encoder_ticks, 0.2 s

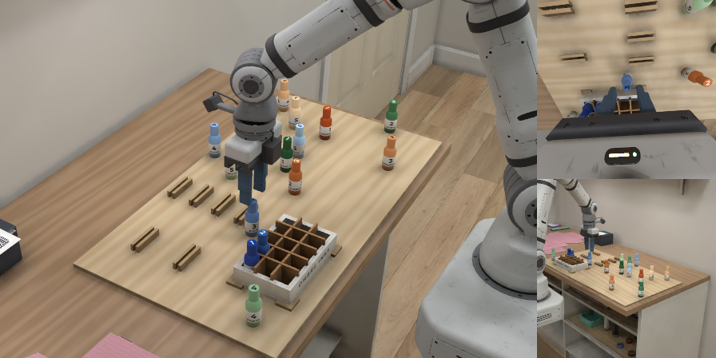R joints -24 19 111 0 49 21, 493 190 106, 0 0 -100, 5 -100 0, 36. Torso joints 405. Camera -103 1093 894, 43 -69 -58, -84 -55 3
1779,2266,3316,2048,2610,2287,36,405

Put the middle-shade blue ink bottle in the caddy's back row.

1780,2283,3328,2048,2581,2285,36,405
